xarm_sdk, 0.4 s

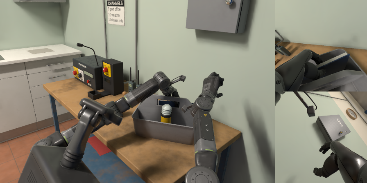R 866 -136 314, 96 -7 -27, 26 54 80, 60, tips 15 9 124, 24 84 125, 6 84 125, -10 40 66, -21 39 59. L 850 79 140, 22 -32 -92, -79 -61 2, 10, tips 15 -34 124, 24 -59 125, 6 -59 123, -10 -43 55, -22 -42 51. Camera -3 -591 667, 59 71 -39, 77 -64 1
right.set_servo_cartesian([866.1, -136.1, 314.0, 108.6, 32.4, 96.2])
right.set_gripper_position(530)
right.move_thumb(15.2, 9.3, 124.5)
right.move_index(23.6, 84.2, 125.2)
right.move_middle(5.8, 84.1, 125.0)
right.move_ring(-9.8, 40.3, 66.1)
right.move_little(-20.8, 39.4, 59.3)
left.set_servo_cartesian([849.9, 79.2, 139.5, 178.8, -22.6, -52.2])
left.set_gripper_position(90)
left.move_thumb(15.3, -34.2, 124.5)
left.move_index(23.6, -59.5, 125.3)
left.move_middle(6.3, -59.3, 123.5)
left.move_ring(-9.9, -43.0, 55.3)
left.move_little(-22.0, -41.8, 50.7)

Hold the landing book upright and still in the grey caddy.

right.set_servo_cartesian([870.6, -100.3, 282.4, 122.5, 20.7, 107.6])
right.set_gripper_position(471)
right.move_thumb(15.3, 14.0, 124.5)
right.move_index(23.5, 80.7, 125.2)
right.move_middle(5.8, 80.8, 125.0)
right.move_ring(-9.8, 40.3, 66.9)
right.move_little(-20.5, 39.5, 59.4)
left.set_servo_cartesian([853.3, 77.7, 137.2, 178.5, -23.4, -51.9])
left.set_gripper_position(0)
left.move_thumb(19.2, -64.1, 111.5)
left.move_index(20.9, -43.4, 118.7)
left.move_middle(5.2, -50.2, 120.5)
left.move_ring(-10.0, -43.1, 56.0)
left.move_little(-21.6, -41.8, 50.8)
